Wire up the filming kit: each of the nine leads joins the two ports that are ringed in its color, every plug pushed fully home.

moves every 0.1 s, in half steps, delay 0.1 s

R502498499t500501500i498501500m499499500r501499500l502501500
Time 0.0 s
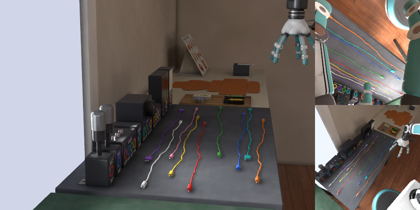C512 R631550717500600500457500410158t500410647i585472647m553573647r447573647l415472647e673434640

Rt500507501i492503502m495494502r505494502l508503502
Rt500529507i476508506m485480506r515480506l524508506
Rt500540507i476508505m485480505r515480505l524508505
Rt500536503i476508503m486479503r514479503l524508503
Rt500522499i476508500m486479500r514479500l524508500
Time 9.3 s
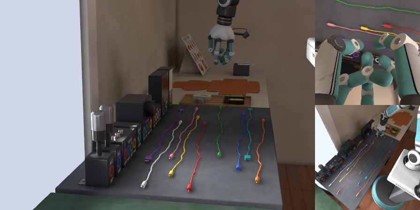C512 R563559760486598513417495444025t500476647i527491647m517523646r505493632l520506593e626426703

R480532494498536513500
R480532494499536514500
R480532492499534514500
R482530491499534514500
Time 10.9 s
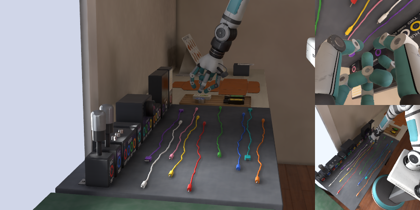C512 R546585751464590525419457540025t500476647i527491647m517523646r505493632l520506593e609439708

R490524481487532519500
R491522483487530519500
R491522483487530519500
R492522481487530519500
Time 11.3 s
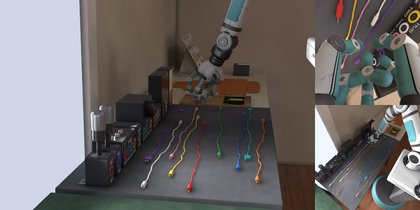C512 R543591747458587527441451564025t500476647i527491647m517523646r505493632l520506593e604444709

R492522481487530519500
R494522481485530519500
R496520480485530519500
R496518480486528521500
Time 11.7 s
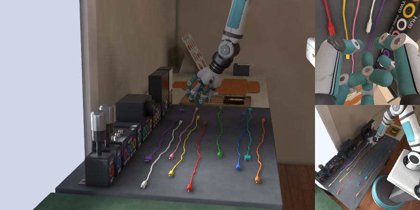C512 R541595744453583528461452579025t500476647i527491647m517523646r505493632l520506593e601447709

R496518480484528521500
R496518480481528520500
R496518480481528520500
R498516478481526520500
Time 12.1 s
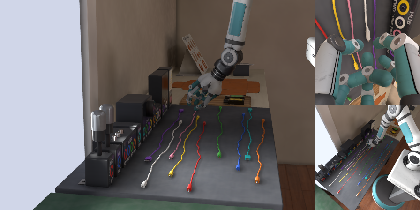C512 R540600740447579529487458590025t500476647i527491647m517523646r505493632l520506593e597451709

R500516480481526520500
R501514482483524519500
R501512482485522517500
R501508486486516513500
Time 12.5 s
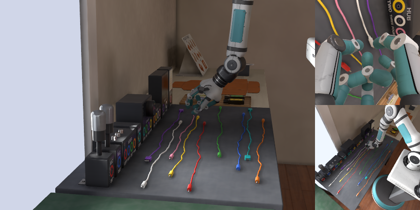C512 R539604735441575530513472595025t500476647i527491647m517523646r505493632l520506593e592457708

R502504491490510510500
R503502495495506505500
hold
hold
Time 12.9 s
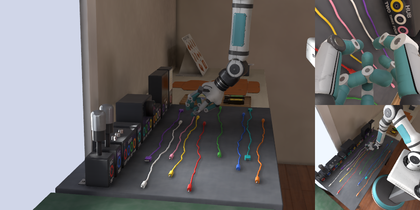C512 R539605733439573530521479595025t500476647i527491647m517523646r505493632l520506593e591458708

hold
Rt500519498r505493489
Rt500528488r507490485
Rt500534475r507491485
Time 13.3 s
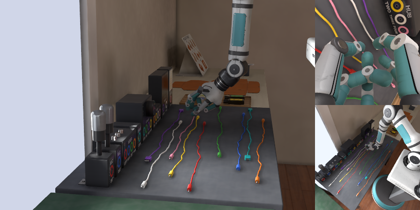C512 R539605733439573530521479595019t500491644i527491647m517523646r509489624l520506593e591458708

Rt500532467r504494488
Rt500527469r501494489
Rt500523472r499494489
Rt500522468r498493488
